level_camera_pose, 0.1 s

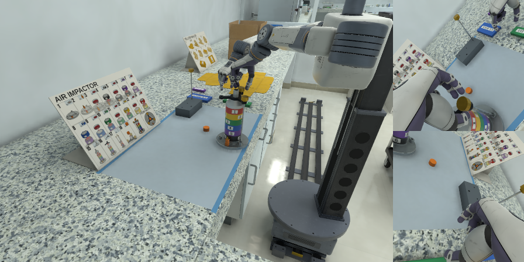R 166 453 1291, 0 100 0, -82 0 -57, 37, tips 15 11 125, 15 82 125, 6 44 74, -10 40 66, -21 39 60. L 183 328 952, 0 100 0, 76 0 -65, 32, tips 15 -23 125, 24 -70 126, 7 -70 126, -10 -41 66, -21 -39 59. Base. Camera 567, 0 49 87, 100 0 0
R541613573500600500418500443037t500500500i500500500m500500500r500500500l500500500 L546582488500600500576500435032t500500500i500500500m500500500r500500500l500500500 B500500500

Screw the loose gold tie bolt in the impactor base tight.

Rl499500500 L546582488500600500595500470032i500500499m500500499
